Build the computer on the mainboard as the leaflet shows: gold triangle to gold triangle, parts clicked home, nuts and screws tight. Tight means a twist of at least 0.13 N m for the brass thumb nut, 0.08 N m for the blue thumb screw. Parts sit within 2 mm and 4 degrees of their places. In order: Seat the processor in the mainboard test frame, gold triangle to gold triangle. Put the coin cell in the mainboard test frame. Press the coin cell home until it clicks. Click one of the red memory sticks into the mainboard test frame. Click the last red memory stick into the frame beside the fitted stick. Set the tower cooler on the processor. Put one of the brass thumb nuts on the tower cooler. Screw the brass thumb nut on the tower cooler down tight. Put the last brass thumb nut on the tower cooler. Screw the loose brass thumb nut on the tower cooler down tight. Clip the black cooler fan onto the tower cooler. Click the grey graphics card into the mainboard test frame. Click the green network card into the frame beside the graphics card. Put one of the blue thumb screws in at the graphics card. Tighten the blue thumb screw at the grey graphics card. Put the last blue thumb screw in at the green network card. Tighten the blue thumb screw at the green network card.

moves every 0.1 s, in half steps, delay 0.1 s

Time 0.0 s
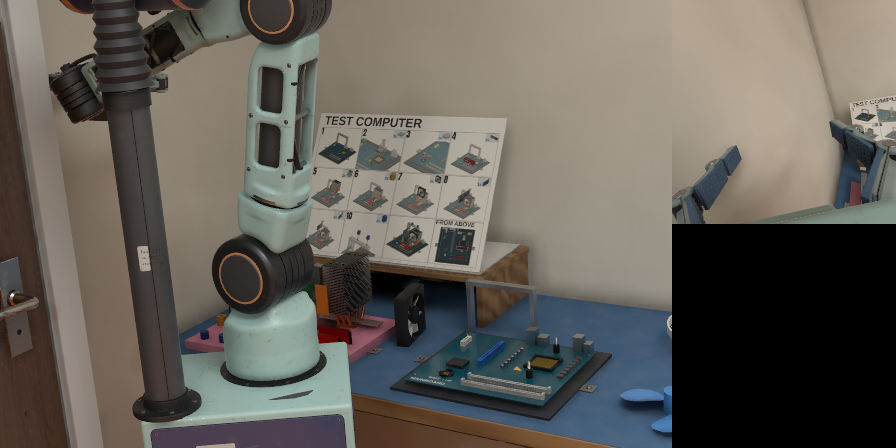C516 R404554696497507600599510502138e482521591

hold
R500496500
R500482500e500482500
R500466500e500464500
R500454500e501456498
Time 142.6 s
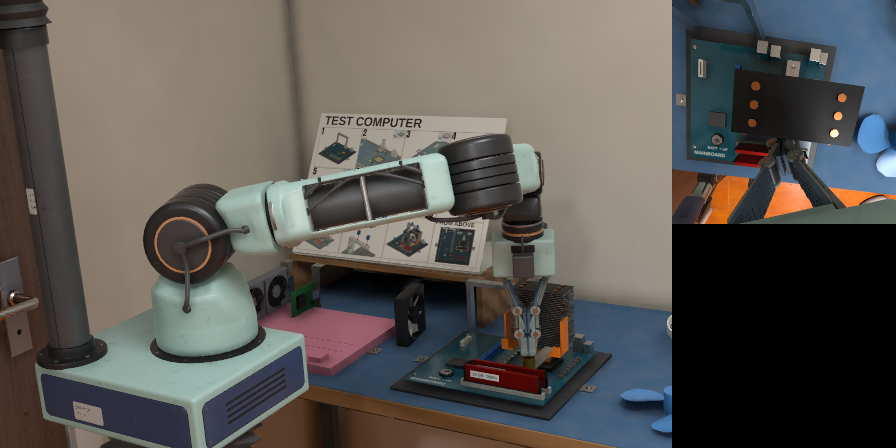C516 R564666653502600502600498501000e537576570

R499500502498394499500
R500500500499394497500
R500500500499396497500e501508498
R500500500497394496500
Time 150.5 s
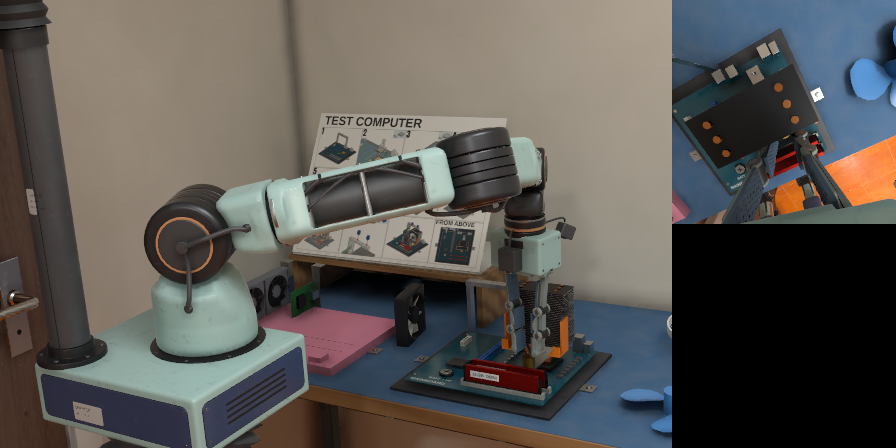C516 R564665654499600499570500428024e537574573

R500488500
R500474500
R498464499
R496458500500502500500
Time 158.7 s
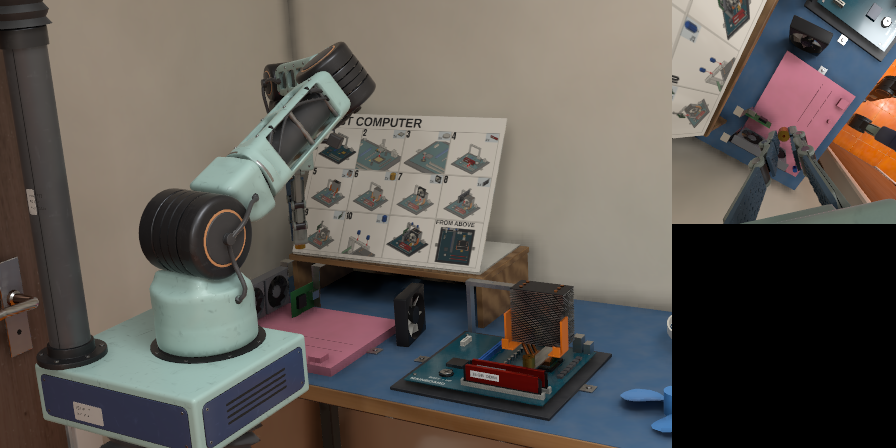C516 R478634730500600500528501404019e499554643

R603496463500474500500
R603498463500474500500e551508456
R599502462498472499500e547512458
R600506460498472499500
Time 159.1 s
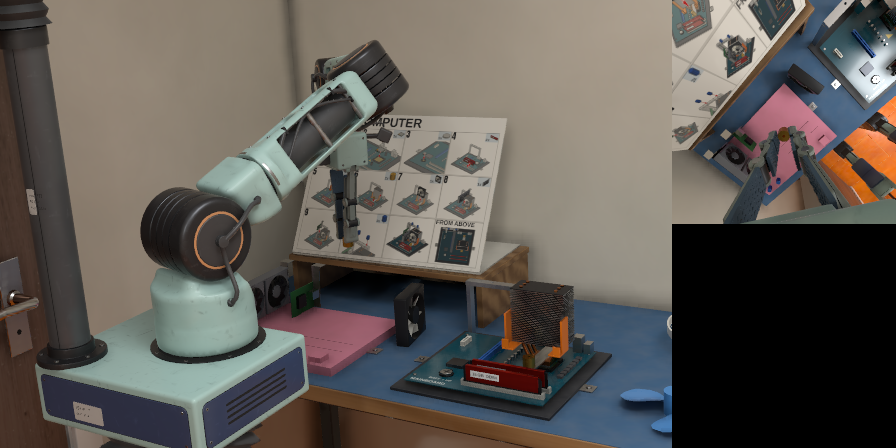C516 R500633722499600501547501412019e511555633

R601508458501474498500
R599510457501474498500
R597512456500472500500
R595516455498472499500
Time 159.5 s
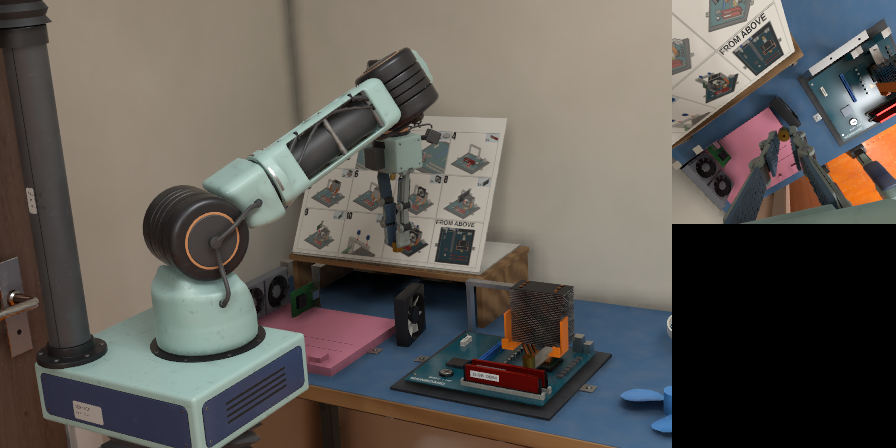C516 R522635712499600501565501424019e519557624

R596518454498472499500
R594520453501472498500
R592522449501470498500e531528460
R590526448498468499500e526532466
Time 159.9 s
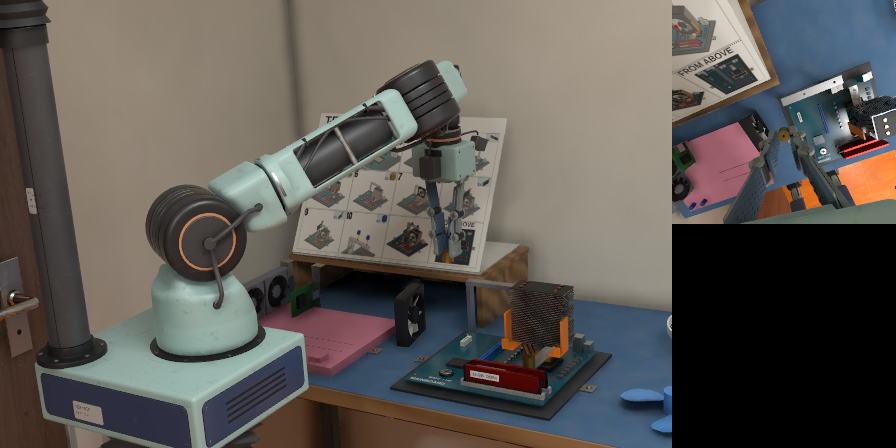C516 R543639702499600500580501440019e526562615

R587530449500468500500
R585536448500466500500
R582540447501464498500
R577544448499464497500
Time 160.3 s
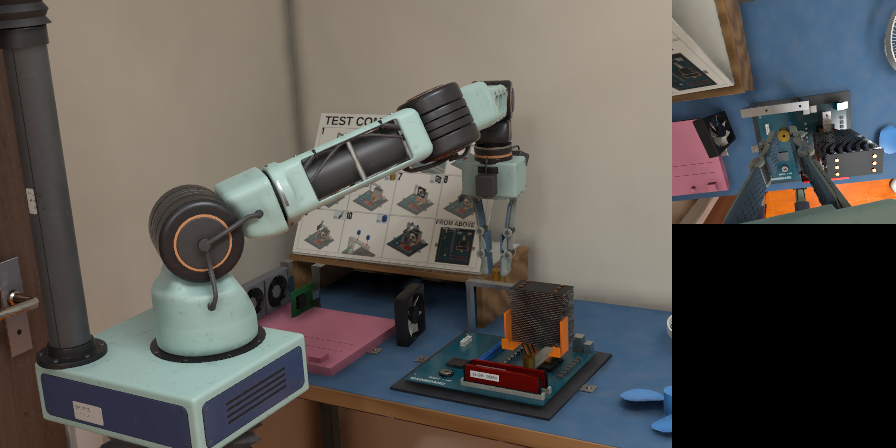C516 R562646690499600500592501462019e530569609

R568550448498464499500
R556556454500470500500
R546558460501480498500
R529546472501490498500
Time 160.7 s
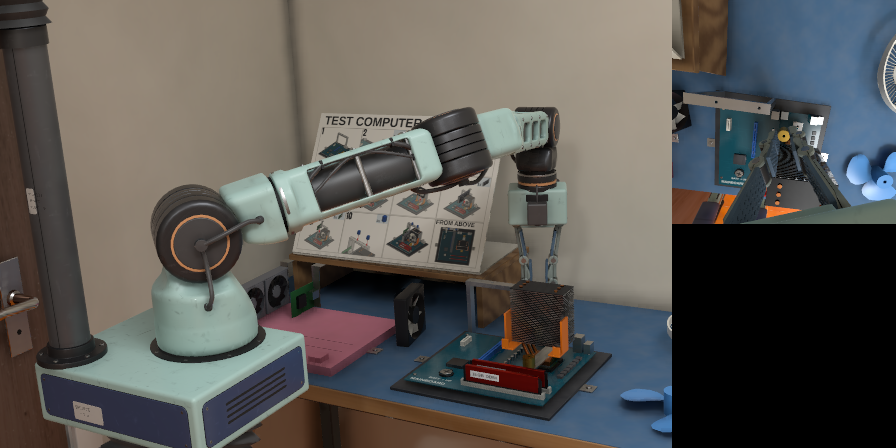C516 R576658680499600499599501485019e533577605

R515532483
R509516491
hold
hold
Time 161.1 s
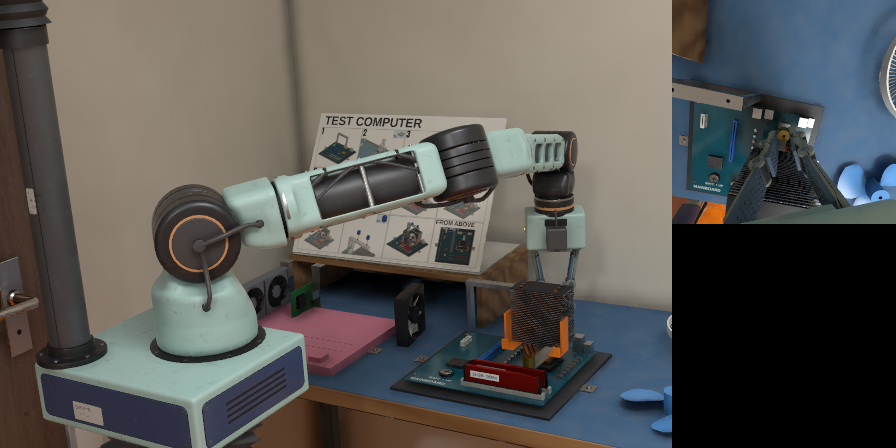C516 R580664676500600500599500488019e534579603

hold
hold
R497506501500498500500
R497510501
R499512502
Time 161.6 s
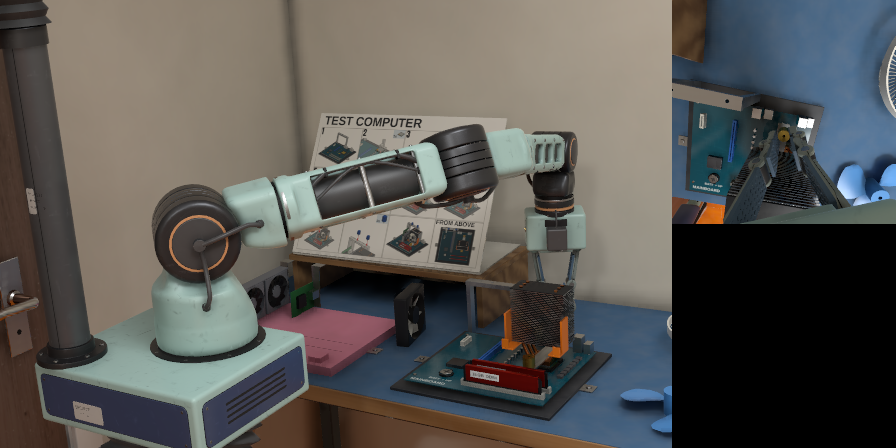C516 R579665676500600500599500488019e534580603

R499510502
R500510500
R500508500
R500506500
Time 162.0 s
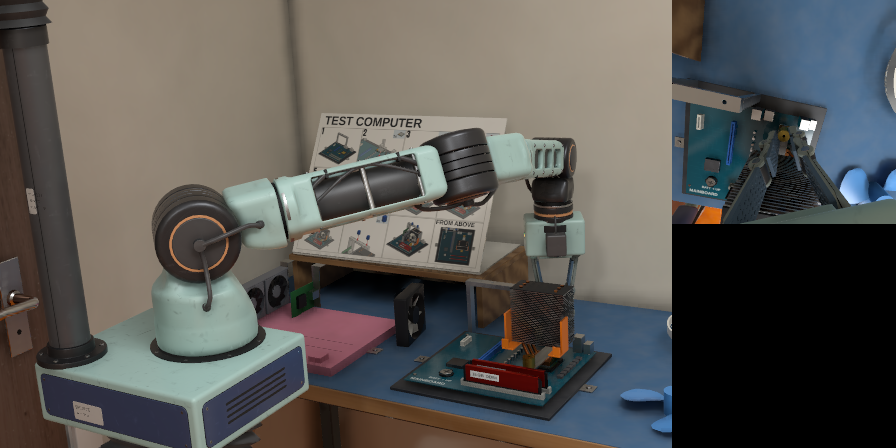C516 R579667677500600499599500489019e534581604

R500504500
R500504500
hold
hold
R500504500500516500500
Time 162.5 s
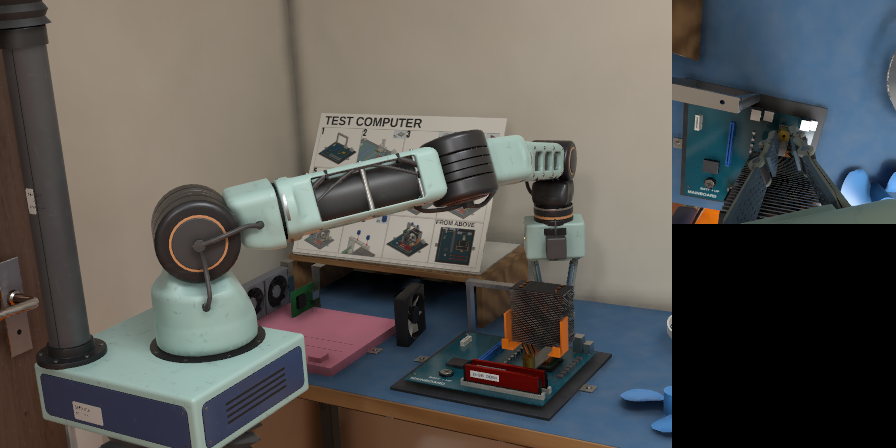C516 R579668677500600500599500488018e534581604

R500502500500536500500
R500502500500560500500
R500502500498582499500
R502502501498594499500
